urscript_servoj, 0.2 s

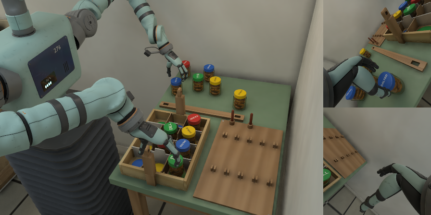R joints 95 67 -86 116 -140 79 -124, 508 -169 1069, -1 0 -100, 100 0 -1, 81, tips 13 -10 103, 18 89 104, 3 90 105. L joints 19 109 -56 125 41 -16 63, 344 412 918, 0 0 -100, -97 26 0, 61, tips 13 -3 105, 18 -76 105, 3 -76 106. Torso joints 297. Base. Camera 746 -618 1624, -34 71 -62, 93 36 -9
servoj([1.6597, 1.1685, -1.5051, 2.0222, -2.4402, 1.3757, -2.1597]) # right
rq_move(0) # right
set_thumb([0.013, -0.010, 0.103]) # right
set_index([0.018, 0.089, 0.104]) # right
set_middle([0.003, 0.090, 0.105]) # right
servoj([0.3246, 1.9092, -0.9696, 2.1854, 0.7125, -0.2767, 1.0921]) # left
rq_move(62) # left
set_thumb([0.013, -0.003, 0.105]) # left
set_index([0.018, -0.076, 0.105]) # left
set_middle([0.003, -0.076, 0.106]) # left
set_torso([0.297])
set_base([0.000, 0.000, 0.0000])

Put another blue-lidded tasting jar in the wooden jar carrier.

servoj([0.3194, 1.9095, -0.9664, 2.1989, 0.6876, -0.3015, 1.1339]) # left
rq_move(64) # left
set_index([0.018, -0.075, 0.105]) # left
set_base([0.000, 0.000, 0.0004])
